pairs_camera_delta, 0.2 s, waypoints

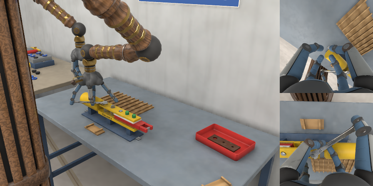R -260 48 1470, 1 92 39, -2 -39 92, 12, tips 0 -16 178, 116 -8 177, 2 15 178, -129 0 171. L -352 -108 1641, 1 92 38, 69 -28 66, 34, tips 0 27 179, 27 0 179, 0 -27 179, -26 0 179. Base. Camera 735, 0 -92 -38

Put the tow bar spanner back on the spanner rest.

R: position x=+1 y=+1 z=-2 rotation rx=+0.6 ry=-1.8 rz=-0.8 grip=-11 thumb thumb_x=-2 thumb_y=+21 thumb_z=-14 index index_x=+0 index_y=+8 index_z=+1 middle middle_x=+4 middle_y=-31 middle_z=-23 ring ring_x=+0 ring_y=+0 ring_z=+0 | L: position x=+0 y=+0 z=+0 rotation rx=+0.4 ry=+0.6 rz=+0.4 grip=+1 thumb thumb_x=+0 thumb_y=+1 thumb_z=+0 index index_x=+0 index_y=+0 index_z=+0 middle middle_x=+0 middle_y=+0 middle_z=+0 ring ring_x=-1 ring_y=-1 ring_z=+0 | base forward=+0 left=+0 turn_left=+0.0
